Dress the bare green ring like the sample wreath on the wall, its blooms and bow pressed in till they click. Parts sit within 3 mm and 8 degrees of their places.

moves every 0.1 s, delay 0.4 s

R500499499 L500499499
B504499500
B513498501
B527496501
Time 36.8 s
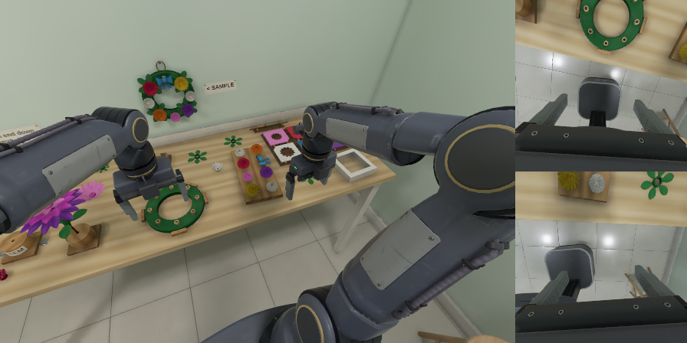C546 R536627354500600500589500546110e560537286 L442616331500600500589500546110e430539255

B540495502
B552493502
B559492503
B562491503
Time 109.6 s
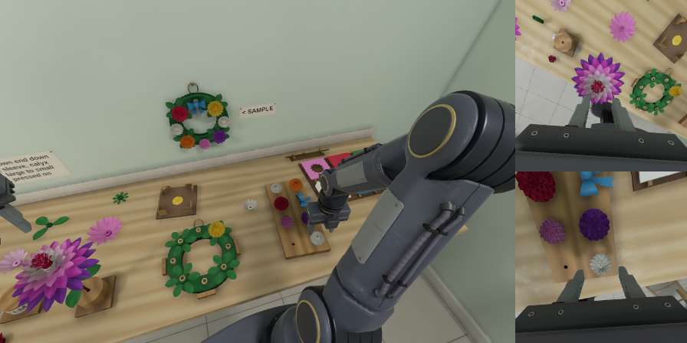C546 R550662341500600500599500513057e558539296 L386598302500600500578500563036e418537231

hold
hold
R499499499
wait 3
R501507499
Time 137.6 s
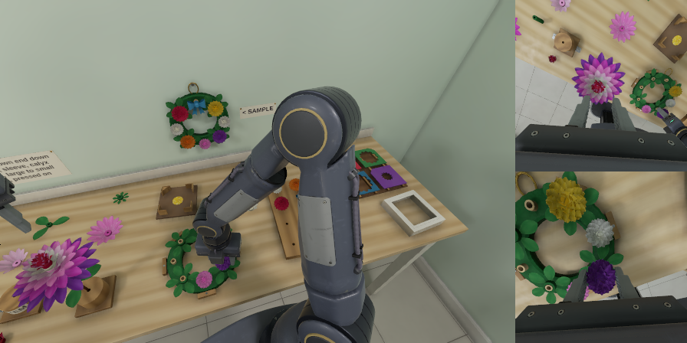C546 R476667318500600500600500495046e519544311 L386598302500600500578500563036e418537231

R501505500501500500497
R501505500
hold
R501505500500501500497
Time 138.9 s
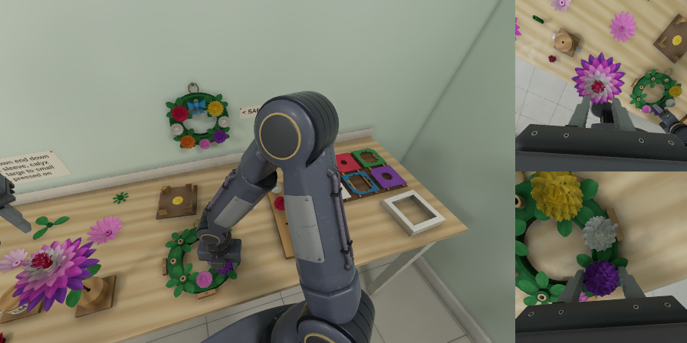C546 R476673318499600500600501495056e515546313 L386598302500600500578500563036e418537231

hold
R501499499500500500510
R501500499500500500503
R501502500500500500510
R501502500
R501499500
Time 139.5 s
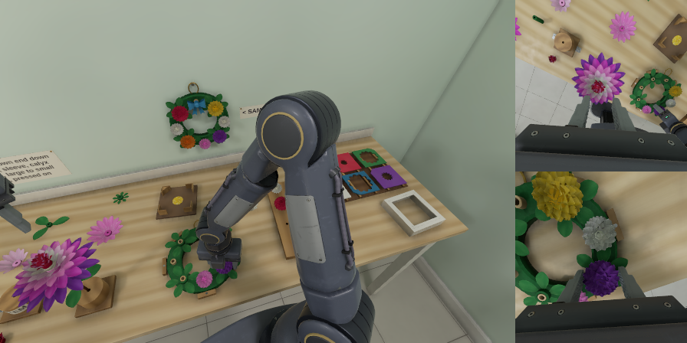C546 R476672318500600500600500495056e515546313 L387598302500600500578500563036e418537230

R501488499
R502476500
R507466508
R515463517500498500500
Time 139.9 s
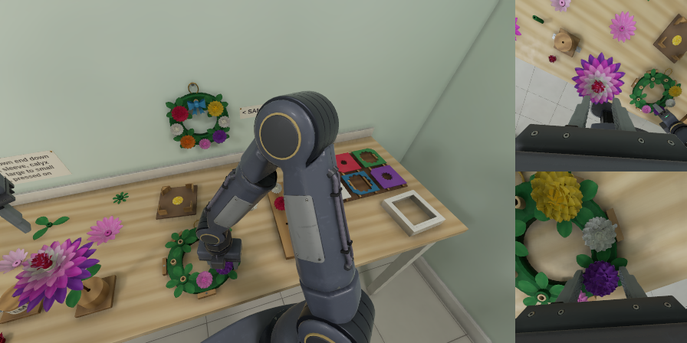C546 R476673318500600500600500495060e515546313 L386598302500600500578500563036e418537231

R524473528500496500500
R531485536500495500500
R535495541500495500500
R535499541500494500500
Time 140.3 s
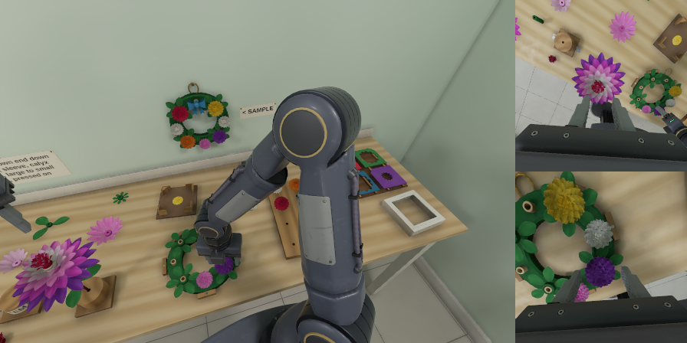C546 R478662320500600500600500496066e528541309 L386598302500600500578500563036e418537231

R535500542500494500500
R536499542500494500500
R535499541501495500500
R535500541501494499500
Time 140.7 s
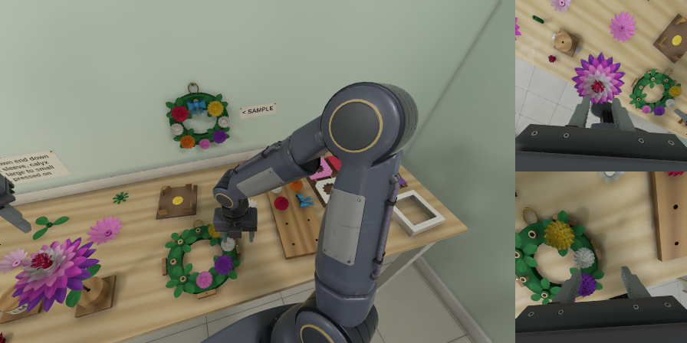C546 R491657335499600500600501503066e539541310 L386598302500600500578500563036e418537231

R534500541500494499500
R535501542500494500500
R533503539501495500500
R529507534501495500500
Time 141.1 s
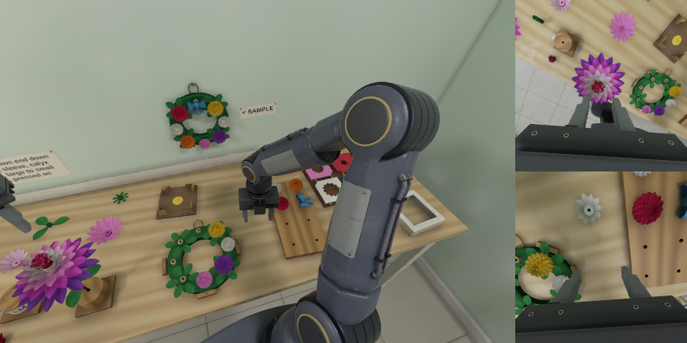C546 R505657353499600500599501511066e545544313 L386598302500600500578500563036e418537230

R522511525
R513514515500498500500
R505509505
hold
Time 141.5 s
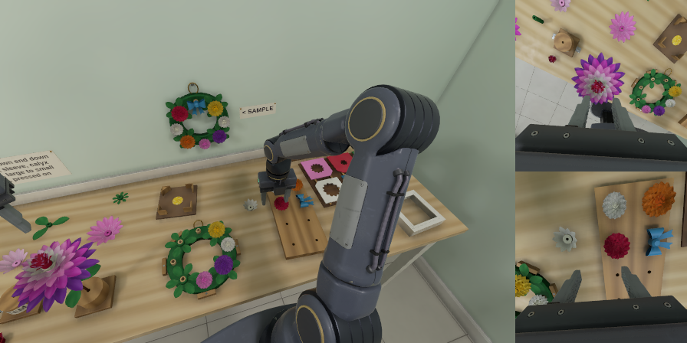C546 R517657367499600500598501518066e548547317 L386598302500600500578500563036e418537230

R500499499
hold
R500501499
R499508499
